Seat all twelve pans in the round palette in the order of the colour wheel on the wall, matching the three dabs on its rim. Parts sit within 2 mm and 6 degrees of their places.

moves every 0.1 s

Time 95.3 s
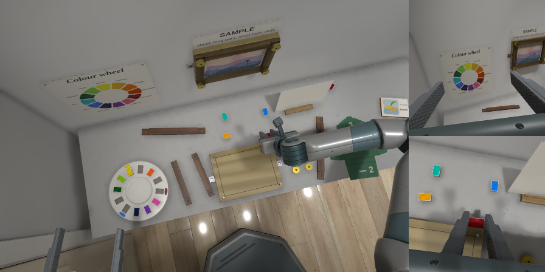C576 R557781325489589544597500525029e650705303 L437685243502521598600495499128e485604192

R425492494501496501500e427505521
R425494491501496501500e425505517
R425496488500496500500e427502514
R425497485500496500500
R426498482500495500500
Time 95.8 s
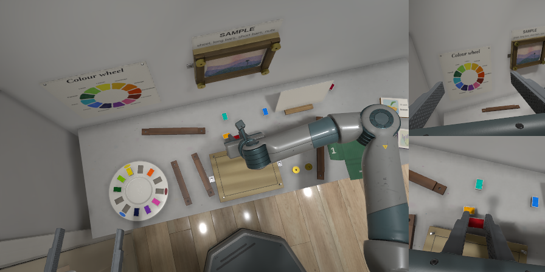C576 R527779322487589543595500530029e621707310 L437685243502521598600494499128e485603193

R427498480
R428499477500495501500e429505497
R428500475501496501500e428505493
R429501473501495501500e431504490
R430501471501496501500
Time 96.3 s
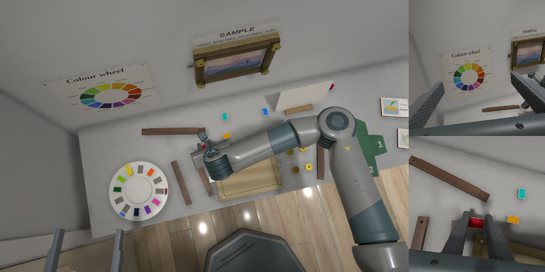C576 R499780313484589543594500535029e593709309 L437684243502521598600494499128e485603192

R431502469500496501500
R433502466500496501500
R435504463500495500500
R437505460500495500500e436505472
R439508457500495501500
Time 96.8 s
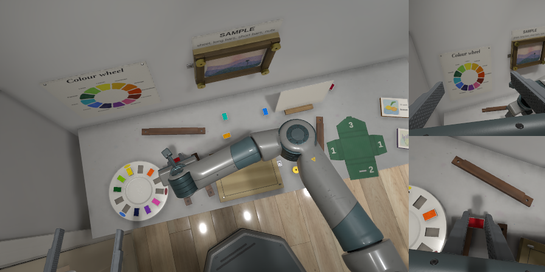C576 R473782299482589542591499541029e567711301 L437684243502521598600494499128e485603192

R443510455501496501500
R453516457501496501500
R465520462500496501500
R479522473500496501500
R489520483
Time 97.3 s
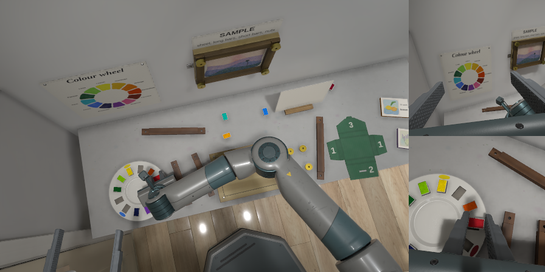C576 R456789285479589541589500545029e549716289 L436685243502521598600494499128e485603192

R496514492500498501500
hold
hold
hold
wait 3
R502499501
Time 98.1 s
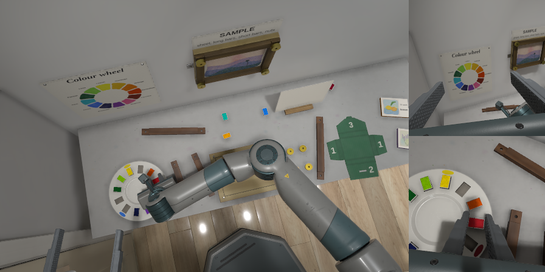C576 R456792283478589541589500547029e548719288 L437685243502521598600494499128e485603192

R503498501
hold
hold
R502499500
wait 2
R501502500
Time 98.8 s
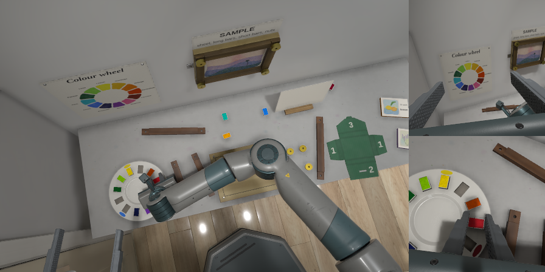C576 R456792284478589541589500547029e548718288 L437685243502521598600494499128e485603192

R501504500
R501506500
R501507500
R501506500
R501505500
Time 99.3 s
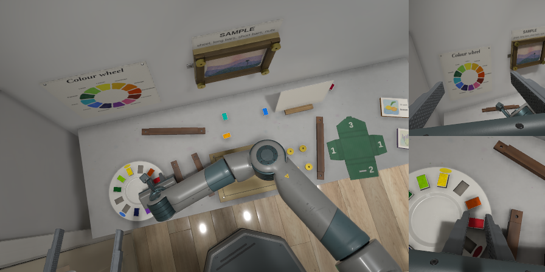C576 R456794284478589541589500547029e548720288 L437685243502521598600494499128e485603192

hold
hold
hold
hold
R501499499500500500510
R501499499500500500507
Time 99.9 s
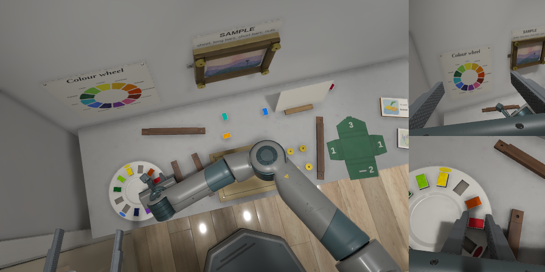C576 R456795284478589541589500547039e548720288 L437685243502521598600494499128e485603192

hold
hold
R502495500
R503486501
R512478507
R526472517500502500500
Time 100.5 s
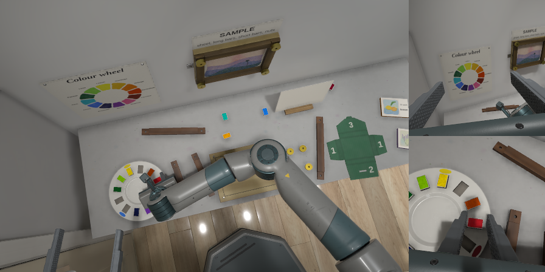C576 R457792284479589541589500547036e549719289 L437685243502521598600494499128e485603192

R542474528501503500509
R555480536501503500500e550485533
R562487540501503500500e558488533
R566491542501504500500e563490531
R567495543501504500500e565494527
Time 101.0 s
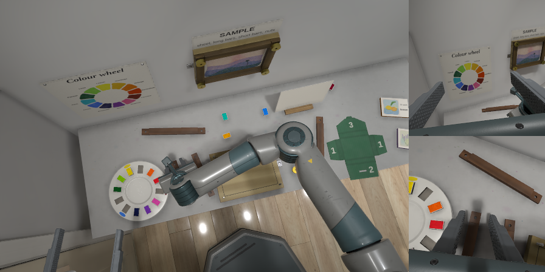C576 R476785298480588543590500543045e568713301 L437684243502521598600494499128e485603192

R567497543501504500500e567493524
R566499543501504500500
R566499543501504500500
R566501543501504500500
R566503543501504500500e567498508
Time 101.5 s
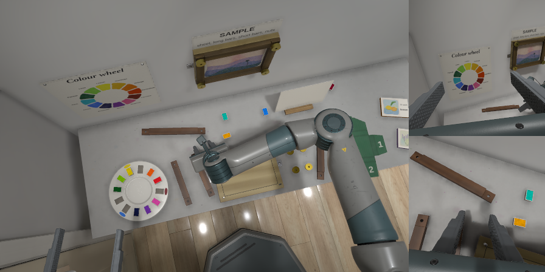C576 R502785315481587545592500538045e595711309 L437684243502521598600494499128e485603192

R562508540501504500500e564497505
R555513536501504500500
R542517527501504500500
R527520516501503500500
R514517508
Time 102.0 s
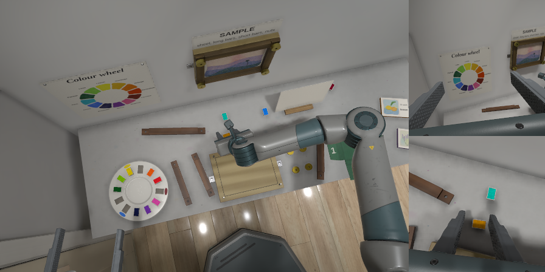C576 R522790328483587546594500534045e615712310 L437684243502521598600495499128e485603192

hold
R502504500
hold
hold
R500499499
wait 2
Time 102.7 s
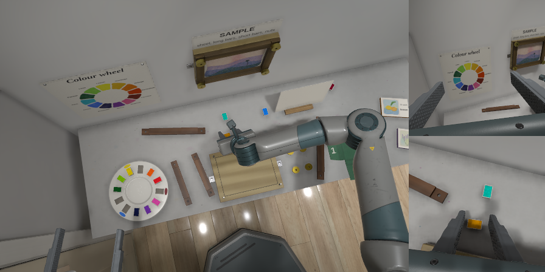C576 R524793329484587547594500533045e616714309 L437684243502521598600494499128e485603192

hold
R499499498
hold
hold
R499499499
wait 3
R500504499500501500500
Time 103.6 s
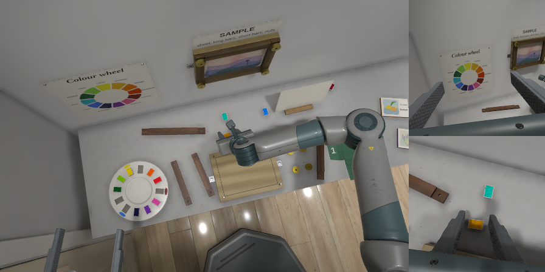C576 R523793329484587547594500533045e616714309 L437684243502521598600494499128e485603192

R500509499
R500513499
R500512499
R501510499
R501507499
